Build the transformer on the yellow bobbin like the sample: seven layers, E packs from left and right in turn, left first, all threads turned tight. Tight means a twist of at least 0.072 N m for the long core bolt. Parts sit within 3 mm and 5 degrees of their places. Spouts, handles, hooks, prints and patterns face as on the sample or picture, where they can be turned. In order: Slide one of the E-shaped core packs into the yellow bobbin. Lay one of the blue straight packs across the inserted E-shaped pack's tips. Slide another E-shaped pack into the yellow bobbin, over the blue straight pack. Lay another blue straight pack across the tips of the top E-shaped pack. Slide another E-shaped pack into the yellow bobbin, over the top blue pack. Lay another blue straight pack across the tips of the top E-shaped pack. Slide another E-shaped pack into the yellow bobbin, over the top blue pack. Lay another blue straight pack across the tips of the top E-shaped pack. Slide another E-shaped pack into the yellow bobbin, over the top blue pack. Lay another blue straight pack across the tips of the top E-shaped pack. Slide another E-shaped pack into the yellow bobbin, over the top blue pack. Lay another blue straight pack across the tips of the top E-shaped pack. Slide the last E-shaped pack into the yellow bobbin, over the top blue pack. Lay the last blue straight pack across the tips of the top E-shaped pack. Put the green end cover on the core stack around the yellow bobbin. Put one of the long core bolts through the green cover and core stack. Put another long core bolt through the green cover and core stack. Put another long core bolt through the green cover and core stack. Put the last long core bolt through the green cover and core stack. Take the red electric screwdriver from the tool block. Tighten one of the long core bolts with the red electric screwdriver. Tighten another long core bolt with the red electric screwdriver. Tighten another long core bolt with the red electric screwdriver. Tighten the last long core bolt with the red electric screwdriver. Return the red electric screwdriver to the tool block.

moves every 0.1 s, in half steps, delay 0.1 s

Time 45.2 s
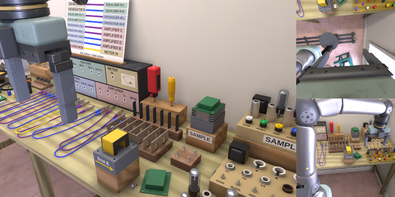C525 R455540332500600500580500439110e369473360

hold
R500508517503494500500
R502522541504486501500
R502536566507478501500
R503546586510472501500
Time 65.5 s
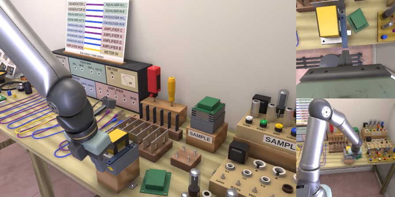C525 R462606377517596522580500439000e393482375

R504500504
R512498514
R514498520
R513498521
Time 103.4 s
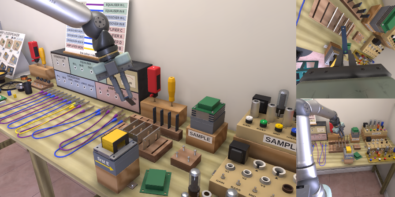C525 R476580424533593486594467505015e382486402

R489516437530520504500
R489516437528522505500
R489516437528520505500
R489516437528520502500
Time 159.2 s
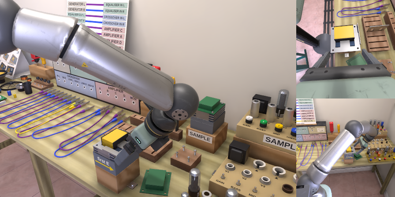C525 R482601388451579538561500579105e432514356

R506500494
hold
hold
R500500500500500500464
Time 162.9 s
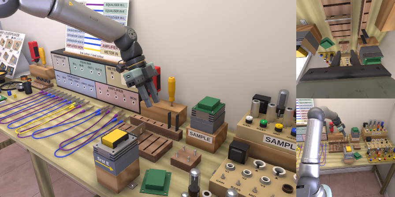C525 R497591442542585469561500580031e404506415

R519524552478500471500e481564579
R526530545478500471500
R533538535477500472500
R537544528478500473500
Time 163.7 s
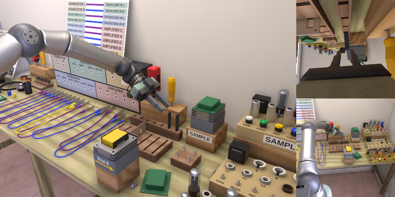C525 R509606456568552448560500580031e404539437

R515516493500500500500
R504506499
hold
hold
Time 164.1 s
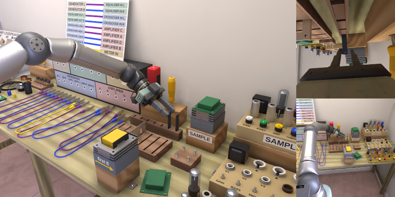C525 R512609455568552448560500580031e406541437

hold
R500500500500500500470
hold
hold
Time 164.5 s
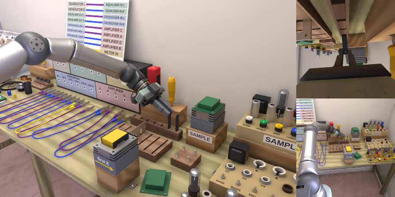C525 R512609455568552448560500580015e406541437

hold
R500486500
R500460500
R497434497503502500500
R491418492507506501500
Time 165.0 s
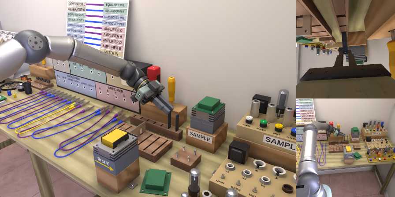C525 R512605455568552448560500580015e405538436

R487420485513510501500
R480438478521516504500
R473460474527520504500
R466476472530522504500
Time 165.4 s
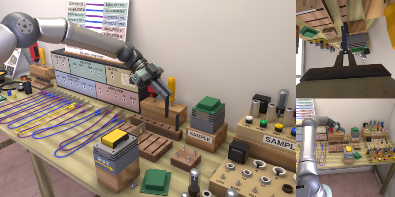C525 R508588451562560449568491573015e402522429

R461490477528522505500
R460496478528520505500
R460498478530520504500
R459498477530522504500
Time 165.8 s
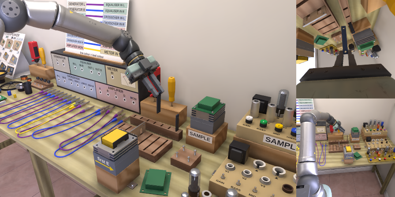C525 R500586446553572455579478558015e399510423

R460500478528522505500
R460498478528520505500
R460496478528520505500
R461498479528520505500
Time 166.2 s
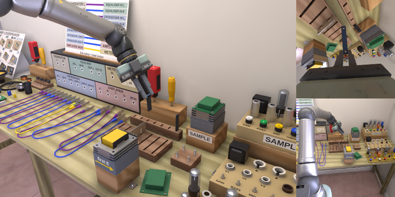C525 R491585441544583465587470538015e395500415

R461498479528520505500
R460496478528522505500
R460498478528522505500
R460502475528520502500
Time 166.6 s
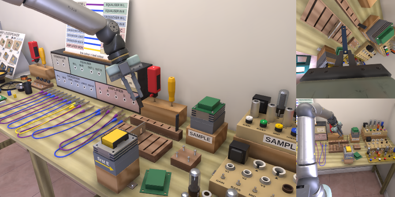C525 R483585437537590476593467518015e392493408

R461502468528520502500
R463504461528520505500
R463510455528520505500
R462512450528520505500
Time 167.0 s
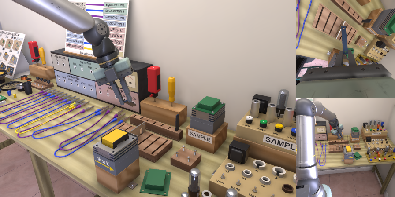C525 R473586428531595494595468493015e385483394

R464514448528520505500
R465514447530520504500
R462512447530520504500
R462512447528520505500
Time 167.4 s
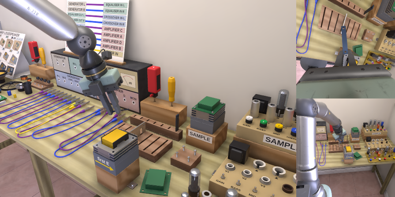C525 R466589418529595508593474475015e382479384

R464514448528520505500
R465512447528520505500
R465512444528520505500
R467516445528520505500
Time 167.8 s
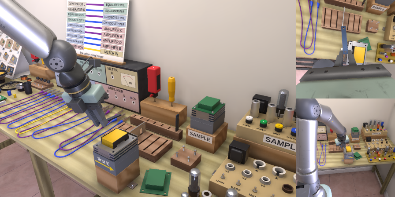C525 R456592405529592527587486453015e376475369

R477524447527520504500
R489532451523516502500
R499534463516510501500
R504528479507504501500
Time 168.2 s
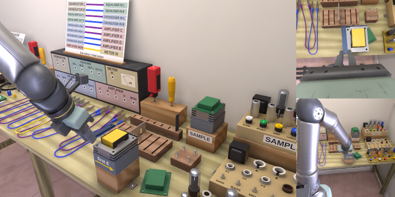C525 R452597394531587538581498441015e378475365

R503520491503502500500
hold
R500502500
hold
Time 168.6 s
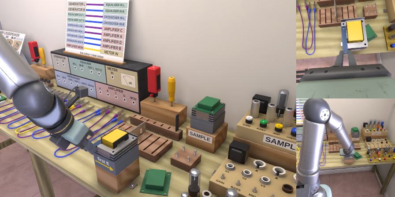C525 R453601391531586541579500439015e383477363

hold
hold
R500500500500500500510
R500500500500500500508
hold
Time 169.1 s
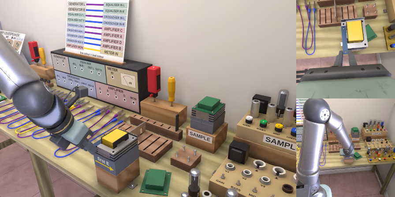C525 R453601391532586541579500439025e383477363

hold
R496500493
R488500483
R484500479
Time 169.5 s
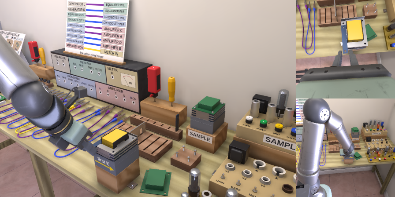C525 R451601389532586541579500439023e382476363

R488500483
R493500490
hold
hold
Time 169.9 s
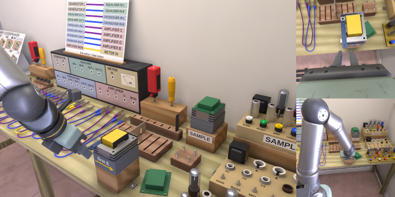C525 R449601387532586541579500439023e380476362

R500500500500500500477
hold
hold
hold
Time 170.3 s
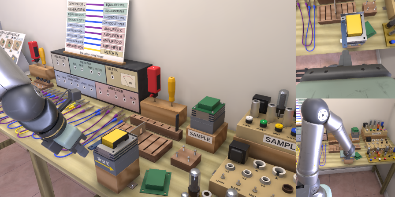C525 R449601387532586541579500439000e380476362

R501500501
R507500510
R514500520
R516500521
R513500518
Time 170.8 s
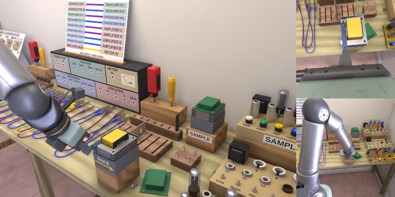C525 R452601390532586541579500439000e381476363

R510500513
R507500507
hold
hold
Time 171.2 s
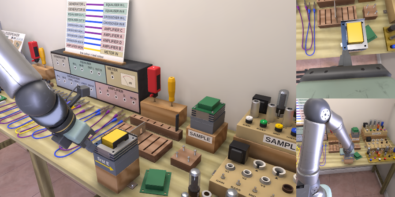C525 R454601392532586541579500439000e383477364

hold
R491478497500490500500
R482458496500480500500
R477460506500472500500
R481470523499466501540
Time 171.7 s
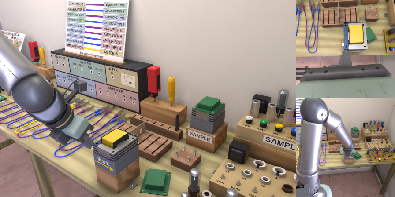C525 R451596392529586543584500445000e379475363

R484474531499464501540
R485476533500462500540
R493482535500462500540
R506486540500464500540
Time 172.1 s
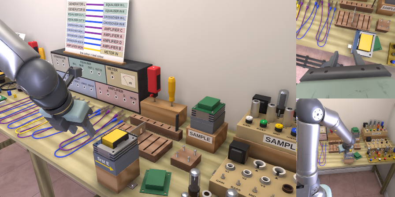C525 R448590398515586549595500470047e376475364

R525494546500464500534
R540502553500462500500
R549506556500462500500
R550504554500464500500
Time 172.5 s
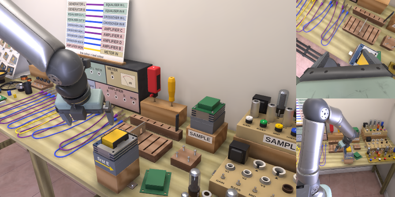C525 R454589409499586551600500503110e390480368

R550504554500464500500
R552506556500464500500
R550506554500466500500
R549508553501466499500e563548536
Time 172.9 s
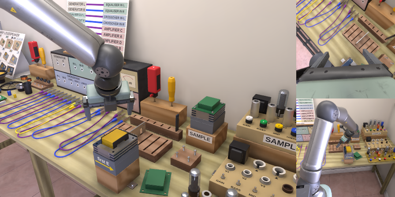C525 R464590420486586548596500528110e402486372

R543516553501464499500
R538528553500464500500
R530540549500464500500
R522552549500464500500
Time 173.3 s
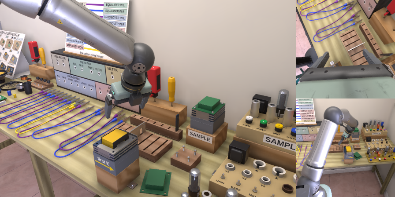C525 R474594432473586543585500553110e416498380

R518560548500464497500
R513564546500466497500
R510562535500474500500
R507558521500484500500
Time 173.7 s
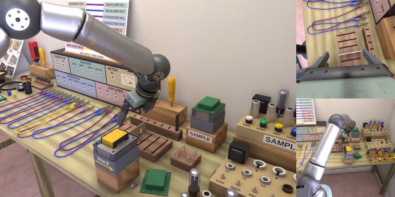C525 R478606443463587533566500575110e427514388

R503550508
R500540503
R500522500500500500500
R500508500
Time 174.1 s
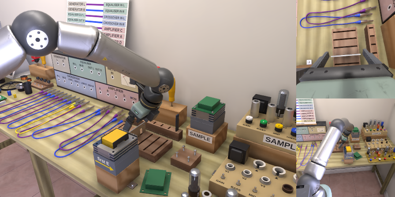C525 R479618446460587530561500579110e432523392

hold
hold
hold
R500500500500500500460
R500500500500500500460
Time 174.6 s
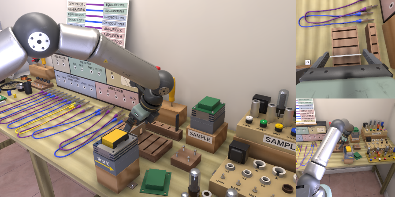C525 R479619446460587530561500580098e432524392

R500500500500500500460
R500500500500500500490
R500486500500500500490
R499460499500500500490
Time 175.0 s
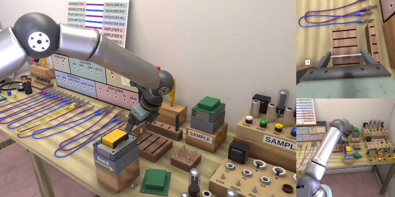C525 R479618446460587530561500579096e432523392

R497446497494500492500
R494450494486500480500
R494456494481500473500
R493460493478500471500
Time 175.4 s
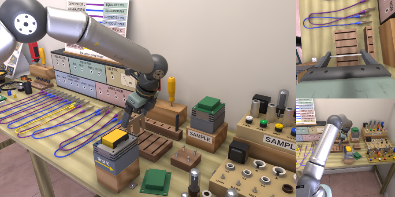C525 R478607445472593522561500579096e424512393

R489468492477500472500
R481474490477500472500
R477478489478500471500
R473482491478500471500
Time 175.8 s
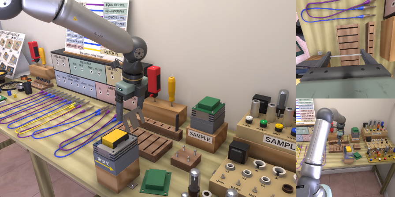C525 R474601443493600505561500579096e410500398

R473484491477500472500
R472484489477500472500e431470531
R472484489478500471500
R470482491478500471500
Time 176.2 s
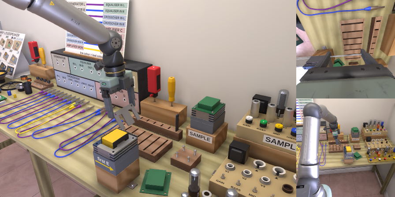C525 R469598440513599490561500579096e398494403

R470484488477500472500
R470484485477500472500
R471490481477500472500
R471496472477500472500
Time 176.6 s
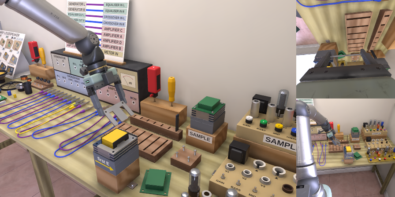C525 R461594437536589472561500579096e381489409

R470506462478500471500
R467512454478500471500
R468516450475500471500
R469518448475500471500
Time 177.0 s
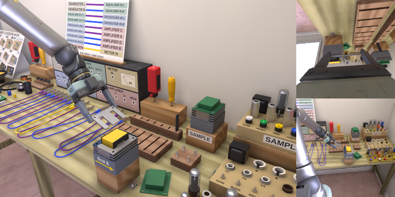C525 R454597427555573459560500580096e368490416

R468518450478500471500e440530550
R468516450480502472500e440536553
R478512456483502478500e454536545
R498506467490500487500e478526529
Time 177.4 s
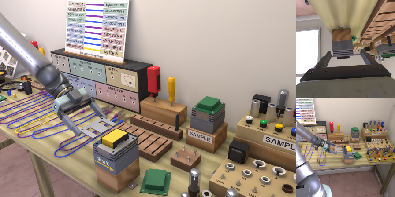C525 R448600416568553449560500580096e356498427

R508502477494500494500
hold
hold
R500500500
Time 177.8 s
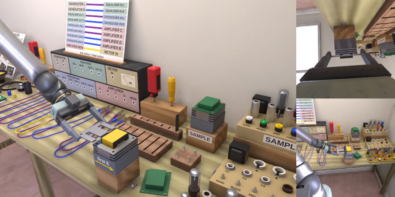C525 R449600413569550448560500580096e356499429

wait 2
R506500494500502497500
R513500490
R515502490
R513502490
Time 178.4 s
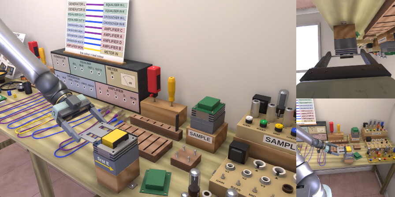C525 R451601412569549447561500579096e356500430

R513500490
R514500488
R514500488
R515500490
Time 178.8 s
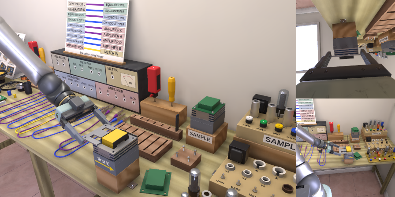C525 R454601410569549447561500579096e358501430

R515500490
R514498488
R513498490
R513500490
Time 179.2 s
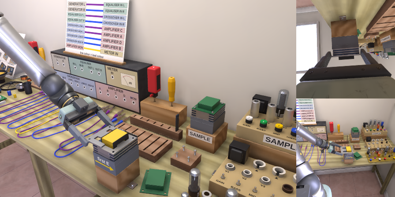C525 R457601407569549447561500579096e360502430

R508500494
hold
hold
R500500500500500500510
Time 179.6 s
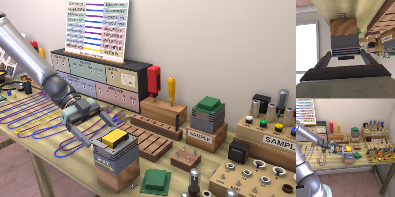C525 R459601406569549447561500579096e361502431

R500500500500500500509
hold
R500500500
R499500501
R486500509
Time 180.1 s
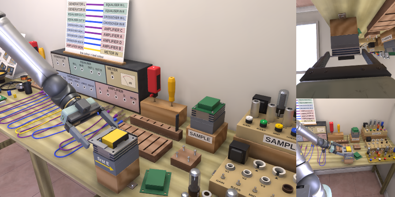C525 R459601406569549447561500579105e361502431

R473500519
R476500519
R486500512
R496500504501500501500
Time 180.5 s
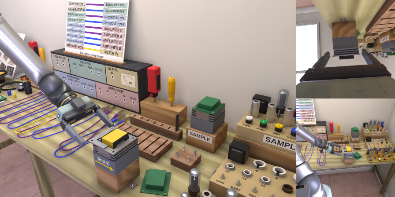C525 R454601409569549447561500579105e359501430

R499500501
hold
R500500500500500500464
hold
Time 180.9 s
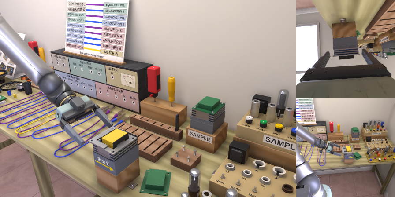C525 R454601410569550447561500579090e359501430

hold
hold
R501500499
R510500493
R520500486
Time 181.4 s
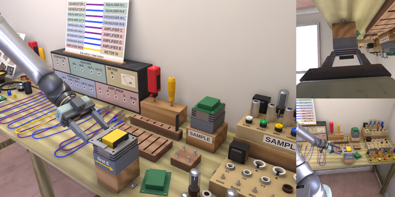C525 R454601409569550447561500579069e359501430

R521500484
R520500486
R514502488
R508502494
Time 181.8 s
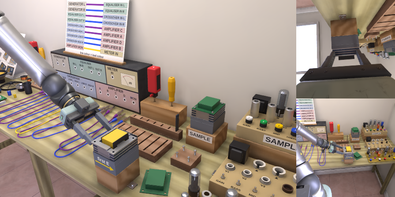C525 R458601406569550447561500579069e362501430

R503500497
hold
hold
hold
R486488520
